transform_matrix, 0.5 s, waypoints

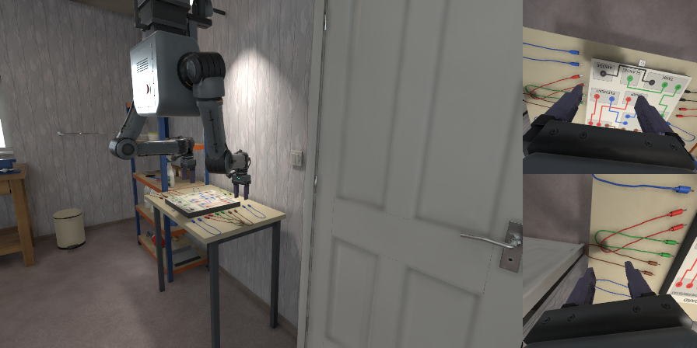R 393 42 945, 0 0 -100, -33 95 0, 53. L 221 324 1012, 0 0 -100, 0 100 0, 94. Base. Camera -415 -1071 1355, 63 75 -20, 76 -65 2
right matrix: -0.946 -0.325 -0.001 0.393 -0.325 0.946 -0.001 0.042 0.001 -0.001 -1.000 0.945; gripper: 0.053
left matrix: -1.000 0.000 0.000 0.221 0.000 1.000 0.000 0.324 0.000 0.000 -1.000 1.012; gripper: 0.094
base: 0.000 0.000 0.000

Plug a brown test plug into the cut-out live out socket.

right matrix: -0.866 -0.500 -0.001 0.398 -0.500 0.866 -0.002 0.020 0.002 -0.001 -1.000 0.913; gripper: 0.025
left matrix: -1.000 0.000 0.001 0.221 0.000 1.000 0.000 0.324 -0.001 0.000 -1.000 1.012
